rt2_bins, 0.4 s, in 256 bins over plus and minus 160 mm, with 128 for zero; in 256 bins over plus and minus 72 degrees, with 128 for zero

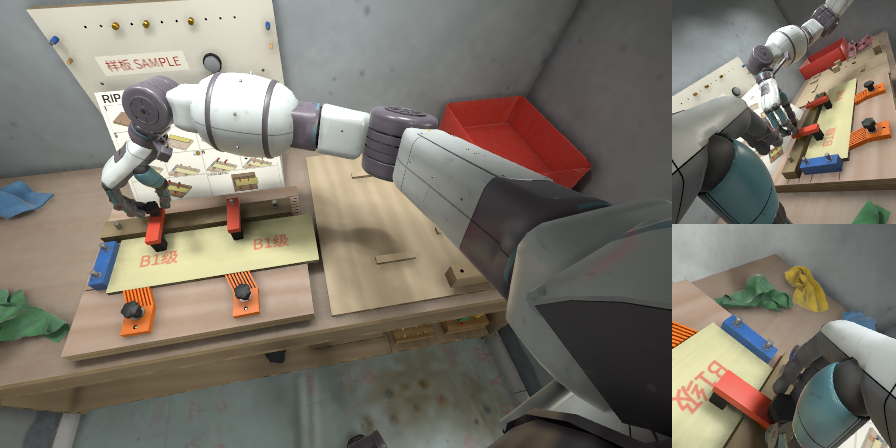R 731 145 131, 0 -1 -100, 17 99 -1, 33, tips 21 32 153, 34 86 154, 9 85 155. L 636 510 242, 9 -33 -94, -22 91 -34, 119, tips 21 14 152, 30 -130 154, 6 -130 154. Base. Head -27 54. Camera 143 -35 654, 53 -27 -81, -46 -89 0

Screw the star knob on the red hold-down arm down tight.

0 128 128 129 128 128 189 236 129 137 125 127 123 127 128 123 126 128 128 128 128 128 128 0 128 128 128 128 128 128 128 128 128 128 128 128 128 128
